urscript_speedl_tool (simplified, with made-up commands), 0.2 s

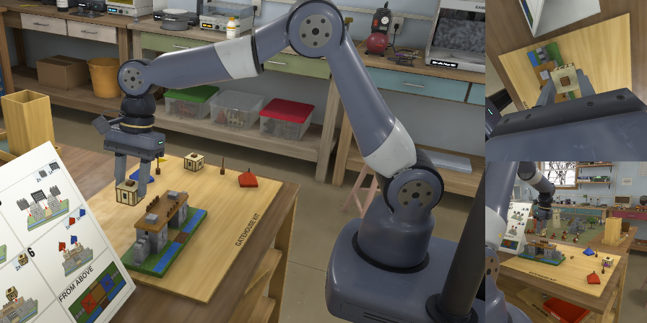R -194 477 802, -7 98 -20, -94 0 34, 40. Base. Camera 622, 3 45 89, 100 -7 0

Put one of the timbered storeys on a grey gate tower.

speedl(in_tool([0.031, -0.163, 0.002, 0.05, 0.03, -0.12]), a=5)
rq_move(174)
set_base([0.000, 0.000, 0.00])
